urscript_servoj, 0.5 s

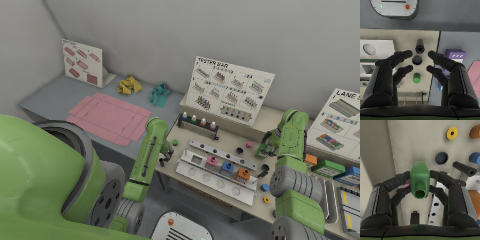R joints 5 32 25 33 145 109 -44, 633 -250 102, 0 0 -100, -100 -6 0, 33, tips 18 -24 145, 18 25 146, -18 24 145, -18 -25 145. L joints 10 -39 61 80 46 -128 -55, 374 251 102, 0 0 -100, 0 100 0, 31, tips 18 23 147, 18 -23 147, -18 -23 147, -18 23 146. Torso joints 811. Base. Camera 102 29 850, 55 24 -80, 40 -92 0
servoj([0.0952, 0.5523, 0.4410, 0.5726, 2.5303, 1.9044, -0.7702]) # right
rq_move(188) # right
set_thumb([0.018, -0.024, 0.145]) # right
set_index([0.018, 0.025, 0.146]) # right
set_middle([-0.018, 0.024, 0.145]) # right
set_ring([-0.018, -0.025, 0.145]) # right
servoj([0.1818, -0.6802, 1.0657, 1.3989, 0.7950, -2.2303, -0.9615]) # left
rq_move(193) # left
set_thumb([0.018, 0.023, 0.147]) # left
set_index([0.018, -0.023, 0.147]) # left
set_middle([-0.018, -0.023, 0.147]) # left
set_ring([-0.018, 0.023, 0.146]) # left
set_torso([0.811])
set_base([0.000, 0.000, 0.0000])

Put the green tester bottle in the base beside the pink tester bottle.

servoj([-0.0613, 0.3444, 0.7539, 0.7017, 2.3340, 2.2511, -0.7922]) # right
rq_move(219) # right
set_thumb([0.018, 0.007, 0.130]) # right
set_index([0.018, -0.018, 0.122]) # right
set_middle([-0.018, -0.019, 0.121]) # right
set_ring([-0.018, 0.018, 0.122]) # right
servoj([0.1815, -0.6805, 1.0658, 1.3983, 0.7959, -2.2293, -0.9606]) # left
rq_move(192) # left
set_index([0.018, -0.024, 0.147]) # left
set_ring([-0.018, 0.023, 0.147]) # left
set_base([0.000, 0.000, 0.0001])
